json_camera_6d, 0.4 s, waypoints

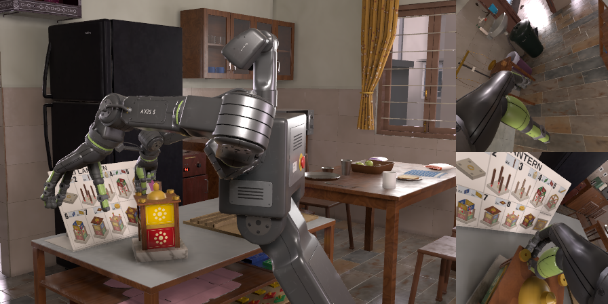R -301 137 1826, -2 99 13, -31 -13 94, 6, tips 9 38 122, 23 62 125, 6 56 122, -10 42 57, -22 41 51. L -309 108 1098, -1 99 13, 95 5 -31, 96, tips 15 12 123, 21 -106 124, 4 -106 125, -13 -107 122, -28 -104 102. Base. Camera 574, 1 -99 -12
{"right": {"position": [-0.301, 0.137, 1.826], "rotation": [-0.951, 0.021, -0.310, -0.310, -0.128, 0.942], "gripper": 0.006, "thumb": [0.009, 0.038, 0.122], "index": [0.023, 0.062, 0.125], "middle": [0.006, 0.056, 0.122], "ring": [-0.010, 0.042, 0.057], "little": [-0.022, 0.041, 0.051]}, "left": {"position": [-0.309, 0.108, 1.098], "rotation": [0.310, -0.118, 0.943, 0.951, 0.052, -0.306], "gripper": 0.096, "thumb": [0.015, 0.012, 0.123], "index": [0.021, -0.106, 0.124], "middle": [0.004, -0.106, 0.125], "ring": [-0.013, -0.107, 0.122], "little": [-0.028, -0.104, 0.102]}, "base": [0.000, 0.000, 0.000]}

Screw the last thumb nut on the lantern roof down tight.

{"right": {"position": [-0.303, 0.138, 1.823], "rotation": [-0.874, -0.072, 0.481, 0.486, -0.102, 0.868], "gripper": 0.000, "thumb": [0.017, 0.048, 0.119], "index": [0.022, 0.055, 0.123], "middle": [0.006, 0.055, 0.122], "ring": [-0.010, 0.042, 0.056], "little": [-0.022, 0.042, 0.051]}, "left": {"position": [-0.309, 0.109, 1.098], "rotation": [0.310, -0.119, 0.943, 0.951, 0.051, -0.306], "gripper": 0.096, "thumb": [0.015, 0.012, 0.123], "index": [0.021, -0.106, 0.124], "middle": [0.004, -0.106, 0.125], "ring": [-0.013, -0.107, 0.122], "little": [-0.028, -0.104, 0.102]}, "base": [0.000, 0.000, 0.000]}
